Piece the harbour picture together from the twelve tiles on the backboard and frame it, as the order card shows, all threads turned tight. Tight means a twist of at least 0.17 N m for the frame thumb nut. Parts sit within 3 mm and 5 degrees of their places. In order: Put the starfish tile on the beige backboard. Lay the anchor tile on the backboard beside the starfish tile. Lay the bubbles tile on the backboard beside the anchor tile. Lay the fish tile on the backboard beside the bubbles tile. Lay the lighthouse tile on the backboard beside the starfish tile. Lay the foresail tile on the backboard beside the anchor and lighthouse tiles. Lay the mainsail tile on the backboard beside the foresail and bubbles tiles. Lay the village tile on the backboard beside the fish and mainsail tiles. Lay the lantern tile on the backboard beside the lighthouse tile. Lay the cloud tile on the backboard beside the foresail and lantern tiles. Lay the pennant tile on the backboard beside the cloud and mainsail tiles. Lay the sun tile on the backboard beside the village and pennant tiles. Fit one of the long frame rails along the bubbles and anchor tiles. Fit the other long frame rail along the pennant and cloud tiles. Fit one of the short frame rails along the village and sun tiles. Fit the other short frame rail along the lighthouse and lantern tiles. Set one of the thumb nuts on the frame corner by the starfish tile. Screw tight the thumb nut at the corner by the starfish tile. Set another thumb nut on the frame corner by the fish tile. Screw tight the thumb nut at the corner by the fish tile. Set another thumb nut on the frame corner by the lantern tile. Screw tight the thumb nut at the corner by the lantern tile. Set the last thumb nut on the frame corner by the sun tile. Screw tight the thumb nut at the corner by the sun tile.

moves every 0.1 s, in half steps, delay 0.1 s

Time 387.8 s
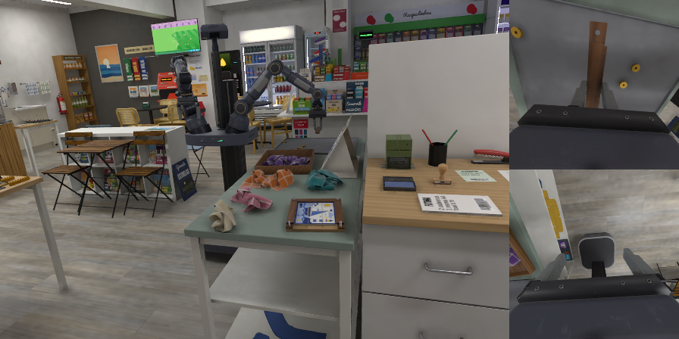C517 R397576769500600500405500531110e377495844 L594617823500600500403500523027e531512831

B550504500
B553504500
B557505500
B560505500
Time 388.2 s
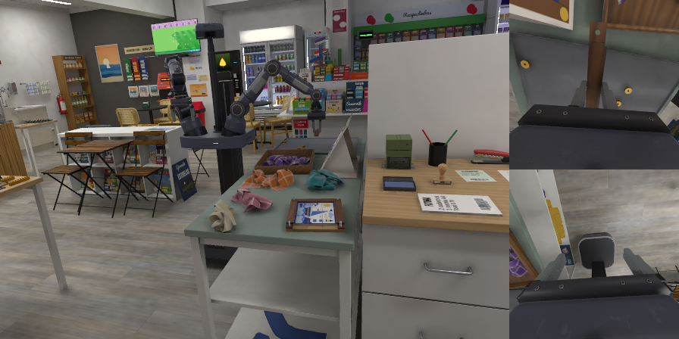C517 R391576746500600500405500531110e371495818 L589617799500600500403500523027e525512806

B564505500
B566505500
B569505500
B569505500
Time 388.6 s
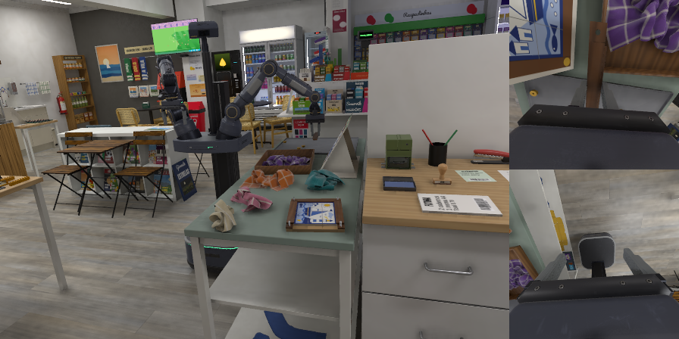C517 R385576722500600500405500531110e366495798 L583617775500600500403500523027e520512785

B572505500
B574506500
B577506500
B576506500
